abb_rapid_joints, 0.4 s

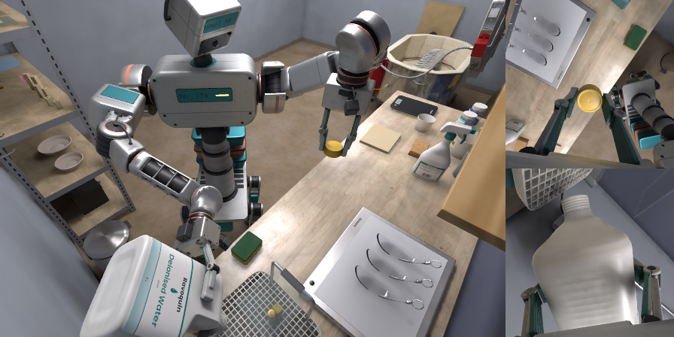R joints 99 -3 -112 63 33 -79 -13, 856 15 249, 100 -7 0, 6 80 60, 117. L joints 139 44 -110 75 -120 147 126, 528 383 378, 0 0 -100, -45 -89 0, 46. Torso joints 292. Camera 1057 151 824, -71 2 -70, 4 100 -1
T_ROB_R: MoveAbsJ [98.6,-3.1,-111.8,62.7,32.8,-79.1,-13.2], vmax, fine, tool0;
T_ROB_R: g_MoveTo 117.2;
T_ROB_L: MoveAbsJ [139.0,43.6,-110.0,75.4,-120.0,147.0,125.5], vmax, fine, tool0;
T_ROB_L: g_MoveTo 46.1;
Set_torso [291.7];

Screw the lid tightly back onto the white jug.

T_ROB_R: MoveAbsJ [98.0,-3.0,-111.3,62.7,32.1,-80.1,-11.2], vmax, fine, tool0;
T_ROB_R: g_MoveTo 107.6;
T_ROB_L: MoveAbsJ [139.0,43.7,-110.0,75.5,-120.0,147.0,125.6], vmax, fine, tool0;
T_ROB_L: g_MoveTo 36.5;
